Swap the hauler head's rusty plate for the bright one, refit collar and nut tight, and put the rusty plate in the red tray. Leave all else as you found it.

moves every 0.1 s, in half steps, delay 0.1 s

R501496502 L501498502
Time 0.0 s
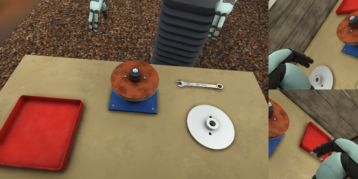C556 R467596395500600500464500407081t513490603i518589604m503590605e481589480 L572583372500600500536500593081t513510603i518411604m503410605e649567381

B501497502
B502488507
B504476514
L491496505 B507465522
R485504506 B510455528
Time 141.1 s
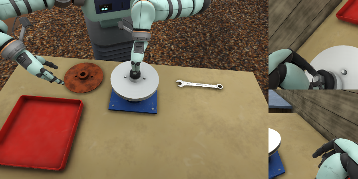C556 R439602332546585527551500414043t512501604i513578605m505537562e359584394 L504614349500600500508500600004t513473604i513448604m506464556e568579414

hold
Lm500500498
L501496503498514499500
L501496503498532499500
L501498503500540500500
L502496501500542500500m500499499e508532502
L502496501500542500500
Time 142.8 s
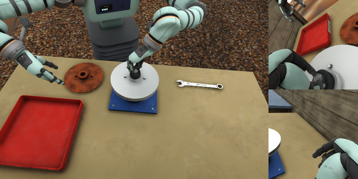C556 R439602332546585527551500414043t512501604i513578605m505537562e359584394 L504614349500600500590500544004t516472604i513448605m506463553e567592412

L499496504500524500500
L501496504500518500500
L500496506500516500500
L500496506500514500500t499467481i507532481
L500496506500514500500
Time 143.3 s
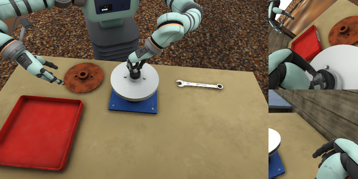C556 R439602332546585527551500414043t512501604i513578605m505537562e359584394 L504614348500600500597500525004t518472604i513448605m506463553e564592411

L500496506500516500500
L498496506498516499500t498467482
L498496506499516497500
L500496506501516498500
L500496506500516500500t496467482
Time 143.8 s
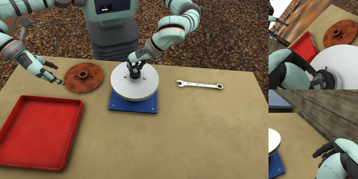C556 R439602332546585527551500414043t512501604i513578605m505537562e359584394 L504614348500600499599500510004t518472604i513448605m506463553e560591409

L500496506500516500500
L500496506500516500500
L500496506501516498500
L500496506501516498500
L500496506500516500500
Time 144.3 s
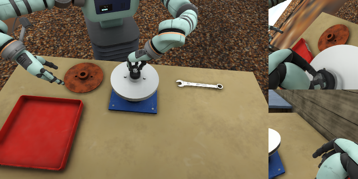C556 R439602332546585527551500414043t512501604i513578605m505537562e359584394 L504614348499600500600501497004t518472604i513447605m506463553e558591408

L500496506500516500500t495467482i507533480
L500496506499516497500
L500496506499510497500
L500496506500504500500t498470485i506531483
Lt496485495i503515495
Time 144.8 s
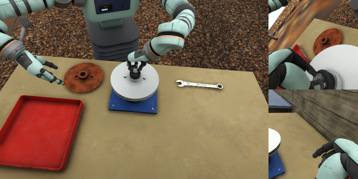C556 R439602332546585527551500414043t512501604i513578605m505537562e359584394 L504614348500600500599500484004t518472604i513448605m506463553e554589407

Lt500500499i500499500
Lt500501500
Lt500501500i500498500
Lt500501500i500498500
Lt500502500i500497500
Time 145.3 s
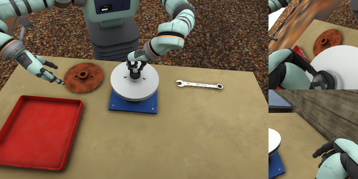C556 R439602332546585527551500414043t512501604i513578605m505537562e359584394 L504614349499600500599501484008t518475604i513445605m506463553e554589407

Lt497508500i500493500m500501504
Lt496508500i500494500m500500505
Lt496505500i500497500m500500505
Lt497502500m500500505
L503492503t498505500i500496500m500500504
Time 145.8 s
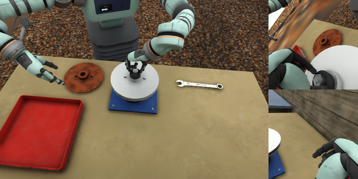C556 R439602332546585527551500414043t512501604i513578605m505537562e359584394 L504614349500600500599500484019t514482604i513439605m506463559e554589407

L503488503m500500504
L501478504
L501470504
L501476504
hold
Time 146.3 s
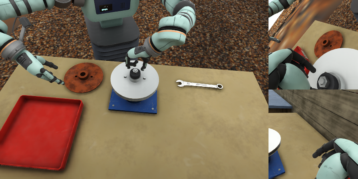C556 R439602332546585527551500414043t512501604i513578605m505537562e359584394 L504609349500600500599500484025t513487604i513435605m506463562e553586406

hold
L501484503t500501500i500499500
L501470503500498500500t500503500i500497500
L501466504503486503500t500508500i500492500
L503470505504474506500t500511500i500489500
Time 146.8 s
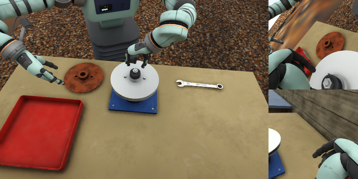C556 R439602332546585527551500414043t512501604i513578605m505537562e359584394 L504604349499600501599501488029t513489604i513432605m506463562e554584406

L507472504506468506500
L510474508506466506500
L515480513506466506500i500498500
L518486516506468508500
L521492520506468508500
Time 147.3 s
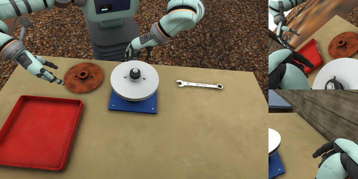C556 R439602332546585527551500414043t512501604i513578605m505537562e359584394 L506599350493600505598506516043t513498604i513423605m506463562e561583409

R504496506 L523496520506466506500
R527496515501504496500 L523500518506466506500
R550496527502506494500 L523500518506468508500
R567494534502506494500 L523498520506468508500
R574494539502508492500 L525498521508468507500
